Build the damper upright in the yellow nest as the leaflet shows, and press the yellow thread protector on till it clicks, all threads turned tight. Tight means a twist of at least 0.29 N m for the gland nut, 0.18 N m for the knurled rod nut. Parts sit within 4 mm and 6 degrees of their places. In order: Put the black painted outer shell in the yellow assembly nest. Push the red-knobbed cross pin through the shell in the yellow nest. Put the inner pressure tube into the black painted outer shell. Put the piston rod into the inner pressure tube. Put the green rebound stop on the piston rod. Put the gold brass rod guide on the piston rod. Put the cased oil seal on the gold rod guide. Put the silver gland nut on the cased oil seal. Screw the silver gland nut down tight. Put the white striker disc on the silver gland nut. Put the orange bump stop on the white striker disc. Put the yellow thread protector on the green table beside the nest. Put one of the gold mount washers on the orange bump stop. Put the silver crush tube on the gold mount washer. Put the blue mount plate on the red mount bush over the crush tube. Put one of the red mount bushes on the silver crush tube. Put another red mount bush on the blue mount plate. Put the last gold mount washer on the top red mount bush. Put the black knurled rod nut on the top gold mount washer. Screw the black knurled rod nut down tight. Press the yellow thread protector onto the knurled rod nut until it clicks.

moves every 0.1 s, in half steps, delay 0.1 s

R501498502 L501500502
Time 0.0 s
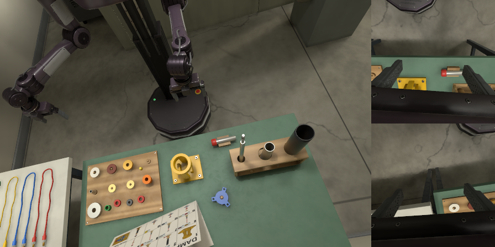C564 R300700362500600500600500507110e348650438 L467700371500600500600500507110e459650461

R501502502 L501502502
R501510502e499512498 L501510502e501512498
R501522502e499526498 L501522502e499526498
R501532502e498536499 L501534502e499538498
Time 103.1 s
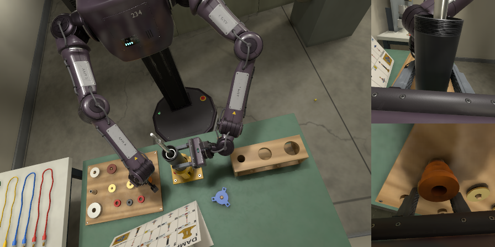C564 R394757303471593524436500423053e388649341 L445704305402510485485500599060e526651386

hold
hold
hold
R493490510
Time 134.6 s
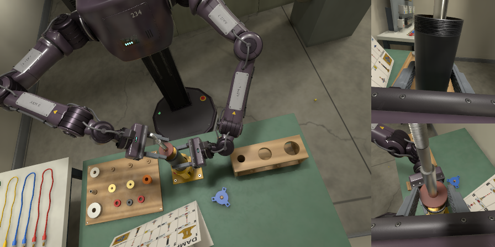C564 R450674305574567492489500401051e331616345 L445704305402510485485500599060e526651386

R499526504500500500515
R499512504
hold
hold
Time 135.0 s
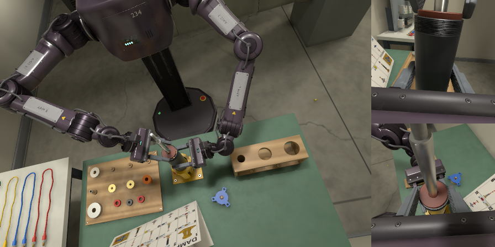C564 R449682305574567492489500401051e331619345 L445704305402510485485500599060e526651386

hold
hold
hold
hold
R474496505
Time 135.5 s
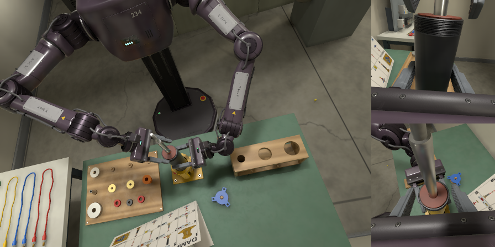C564 R449681305574567492489500401066e331619345 L445704305402510485485500599060e526651386

R444492507500500500519
R418496504500502500500
R406504500500508500500
R414516488500520500500
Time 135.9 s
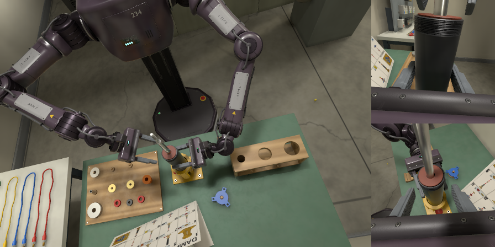C564 R436681306574567490487500401066e323619350 L445704305402510485485500599060e526651386

R427528477500530500500
R434536469500534500500e470508533
R433542466500536500500
R433542464500538500500
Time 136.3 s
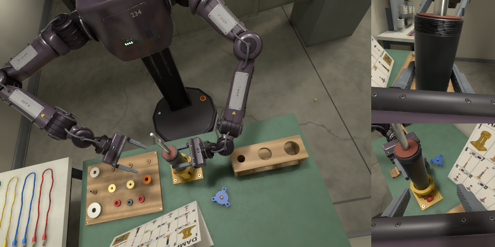C564 R419687300570567474465500406085e312621361 L445704305402510485485500599060e526651386

R433544466500538500500
R433542466500536500500
R433542466500536500500
R433542466499536502500
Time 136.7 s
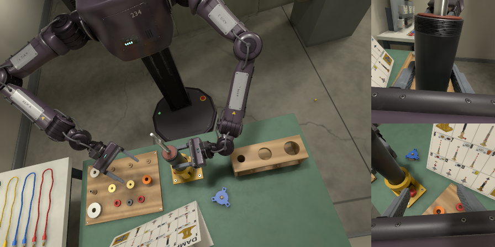C564 R404697292560567456440501420085e308624367 L445704305402510485485500599060e526651386

R431542466499538502500
R433542466498538499500
R432542468498536499500
R430542468500536500500
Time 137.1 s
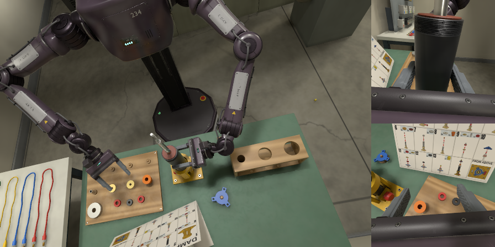C564 R391706285547567442422500437085e306626370 L445704305402510485485500599060e526651386

R428542467500536500500e508504488
R430542469499536502500e514508481
R432540468498538501500
R432542470500538500500
